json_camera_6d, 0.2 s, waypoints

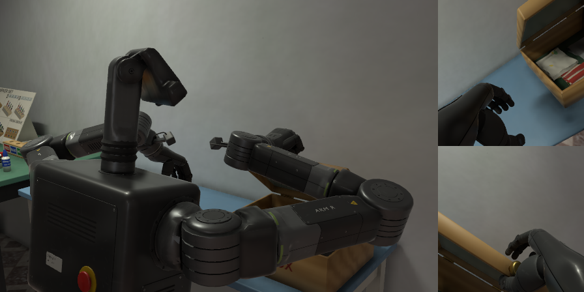R 173 35 1166, 44 57 69, 46 -81 37, 36, tips 15 21 125, 24 72 125, 6 72 125, -10 40 66, -22 39 59. L -117 125 1295, 9 98 18, -64 20 -74, 52, tips 15 -13 124, 21 -80 126, 4 -81 126, -13 -81 122, -27 -82 109. Base. Camera 615, -1 -97 -25
{"right": {"position": [0.173, 0.035, 1.166], "rotation": [-0.770, -0.154, 0.619, 0.460, -0.806, 0.372], "gripper": 0.036, "thumb": [0.015, 0.021, 0.125], "index": [0.024, 0.072, 0.125], "middle": [0.006, 0.072, 0.125], "ring": [-0.010, 0.040, 0.066], "little": [-0.022, 0.039, 0.059]}, "left": {"position": [-0.117, 0.125, 1.295], "rotation": [0.759, 0.050, -0.649, -0.644, 0.197, -0.739], "gripper": 0.052, "thumb": [0.015, -0.013, 0.124], "index": [0.021, -0.080, 0.126], "middle": [0.004, -0.081, 0.126], "ring": [-0.013, -0.081, 0.122], "little": [-0.027, -0.082, 0.109]}, "base": [0.000, 0.000, 0.000]}

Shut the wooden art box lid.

{"right": {"position": [0.167, 0.047, 1.163], "rotation": [-0.767, -0.145, 0.625, 0.445, -0.823, 0.354], "gripper": 0.034, "thumb": [0.015, 0.023, 0.124], "index": [0.024, 0.072, 0.126], "middle": [0.006, 0.073, 0.125], "ring": [-0.010, 0.040, 0.066], "little": [-0.021, 0.039, 0.059]}, "left": {"position": [-0.117, 0.125, 1.295], "rotation": [0.759, 0.050, -0.649, -0.644, 0.197, -0.739], "gripper": 0.052, "thumb": [0.015, -0.013, 0.124], "index": [0.021, -0.081, 0.126], "middle": [0.004, -0.081, 0.126], "ring": [-0.013, -0.081, 0.122], "little": [-0.027, -0.082, 0.109]}, "base": [0.000, 0.000, 0.000]}
